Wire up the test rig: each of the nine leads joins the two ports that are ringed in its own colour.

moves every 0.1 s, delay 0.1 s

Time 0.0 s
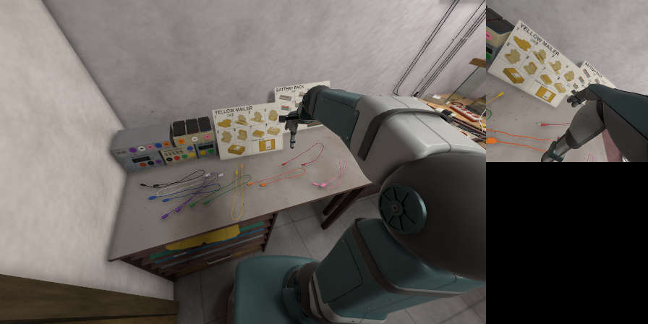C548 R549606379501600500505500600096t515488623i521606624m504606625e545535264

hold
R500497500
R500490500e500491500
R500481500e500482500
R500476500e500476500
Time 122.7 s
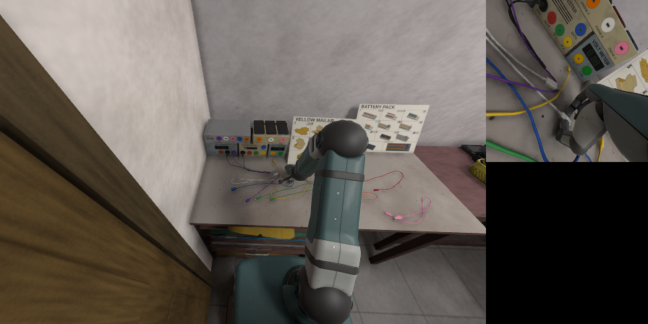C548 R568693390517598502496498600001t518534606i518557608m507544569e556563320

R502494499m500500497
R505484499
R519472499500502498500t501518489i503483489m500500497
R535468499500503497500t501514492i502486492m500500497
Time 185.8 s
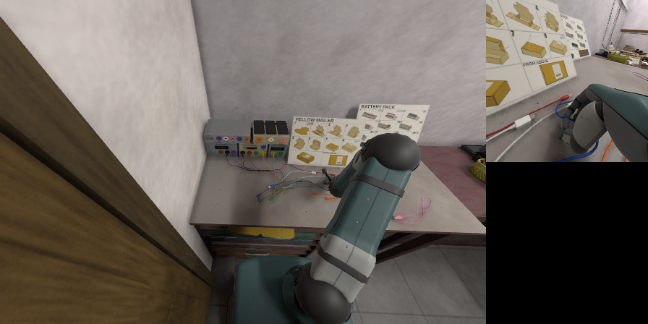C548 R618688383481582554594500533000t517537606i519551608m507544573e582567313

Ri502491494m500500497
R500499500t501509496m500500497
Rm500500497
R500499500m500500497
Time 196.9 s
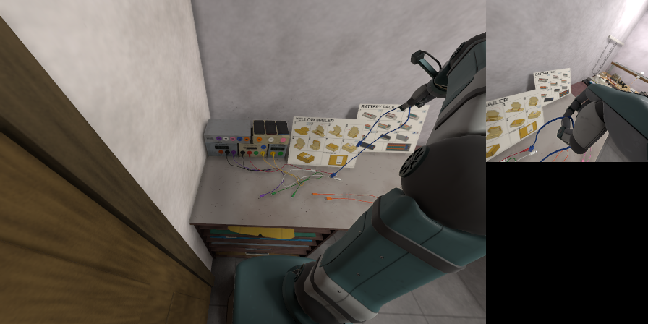C548 R636572371487593533592499540000t518538606i519550608m507545563e560537273

R551506495504510499500
R551506495504510499500
R551507495505509499500
R551507495505509498500
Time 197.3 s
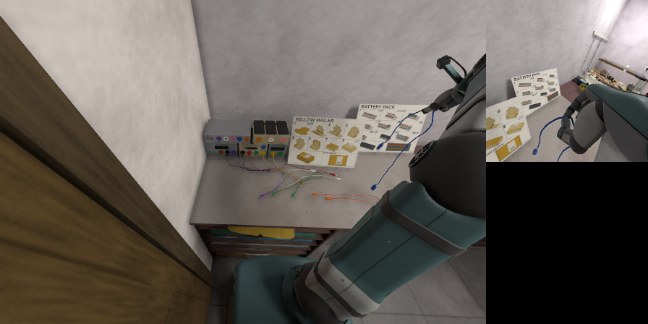C548 R656574370492591540596497526000t518538606i519550608m507545563e569541279

R550507494506509498500
R550507495506509498500
R550508495506509498500
R551509495507509498500
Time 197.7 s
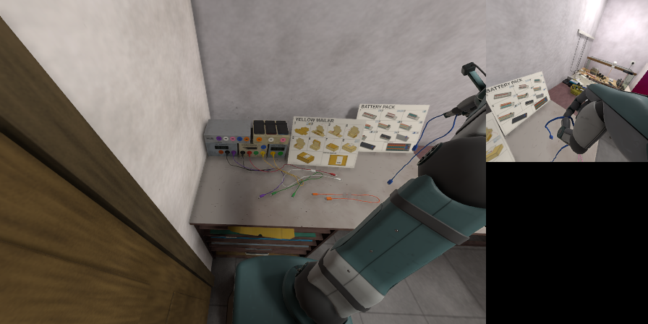C548 R674577369499589546599494515000t518538606i519550608m507545563e580547284

R550509495508510498500
R549510496509510498500
R549512496511510498500
R548514497512511497500
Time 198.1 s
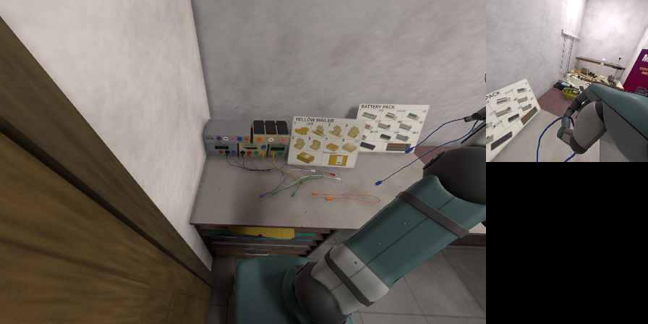C548 R697581368508583555600491499000t518538606i519550608m507545563e591555288

R548516497514511497500
R546519497515511496500
R543524497515510497500
R535529498512507497500
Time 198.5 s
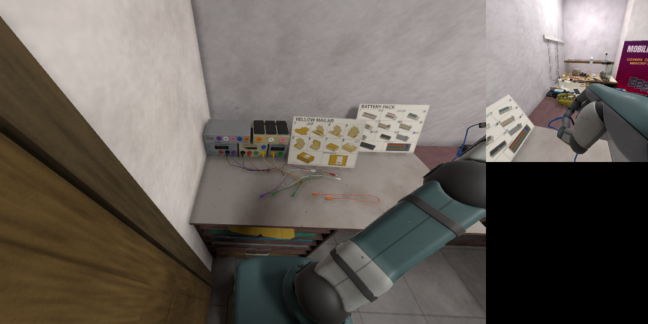C548 R717587367520571567598489483000t518538606i519550608m507545563e602566290

R511535501502502499500
R487537503492496501500
R470533506485491503500
R465531508483489504500
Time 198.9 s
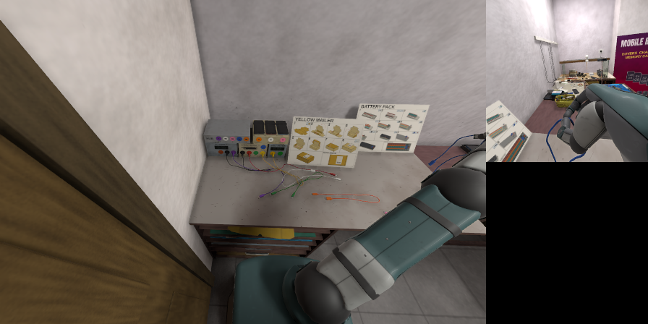C548 R723601368523568570597489479000t518538606i519550608m507545563e605571291

R465532512484488504500
R465533513485488504500
R465533514487489504500
R466533515489490504500
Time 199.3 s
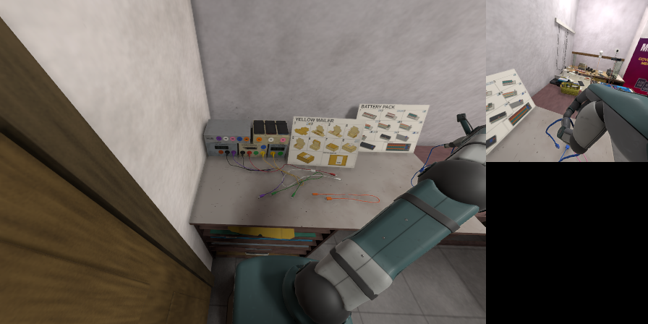C548 R709614371509583556600491497000t518538606i519550608m507545563e601567293

R466534516490490504500
R466535516491490503500
R467535515492490502500
R467535513492490502500
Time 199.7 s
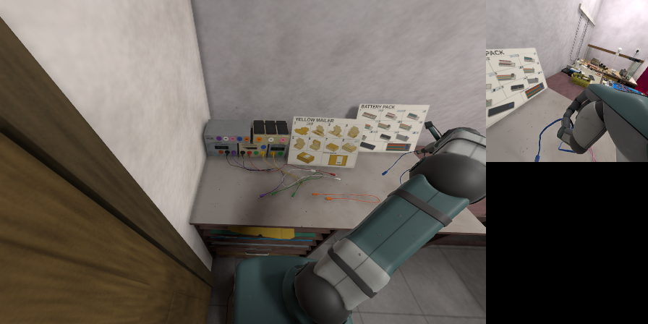C548 R696627376499589545599496510000t518538606i519550608m507545563e598566296

R466536512494491502500
R466536510495492501500
R465536507497493500500
R465536502498494500500
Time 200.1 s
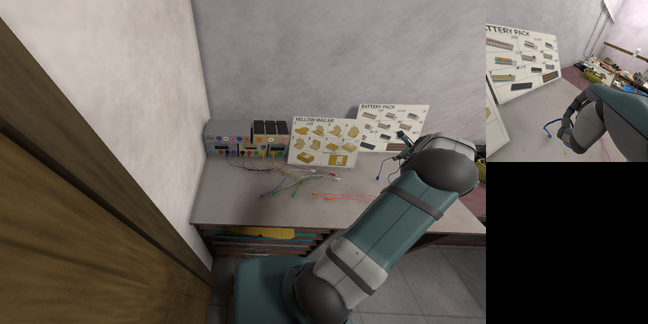C548 R681643381491593535597500525000t518538606i519550608m507545563e595565299

R465537499499495500500
R466537497499496500500
R465537496500496500500
R465537495500497500500
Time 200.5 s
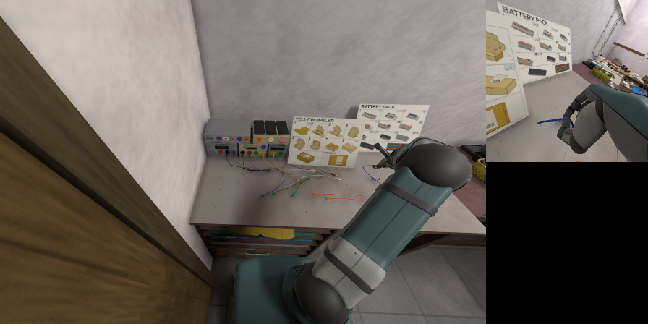C548 R667659381489594532595500532000t518538606i519550608m507545563e592563301

R466536494500497500500
R466537494500497500500
R467538494500497500500
R469537494499497500500
